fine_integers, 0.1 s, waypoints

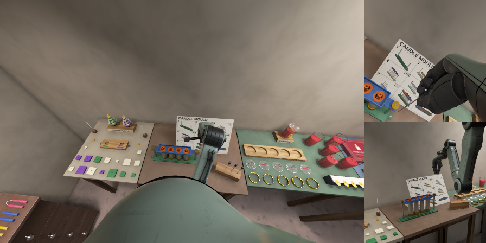R 469 -188 361, 1 -1 -100, 96 -27 2, 2, tips 20 45 149, 31 67 151, 8 66 150, -13 50 69. Base. Camera 105 -13 998, 62 -11 -78, -17 -99 0
46877,-18815,36066,24868,18869,32,211,1972,4506,14893,3102,6656,15053,796,6599,14995,-1338,5039,6906,0,0,0

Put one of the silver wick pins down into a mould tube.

49302,-14352,36458,24970,19085,-5,0,2056,5293,14717,2984,6287,14921,790,6263,14910,-1335,5042,6898,10,0,-6
